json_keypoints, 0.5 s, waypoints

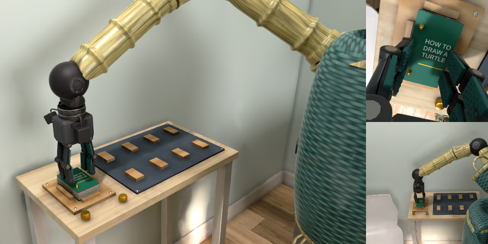R 689 260 63, 1 1 -100, -33 -94 -1, 47. Camera 119 872 551, 38 -83 -40, -90 -43 3
{"arm": {"points": [687.8, 259.3, 183.5, 699.8, 291.5, 63.8, 677.6, 228.4, 63.2]}}

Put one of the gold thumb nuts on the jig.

{"arm": {"points": [604.3, 335.3, 169.3, 614.5, 362.4, 49.5, 595.8, 309.4, 49.1]}}
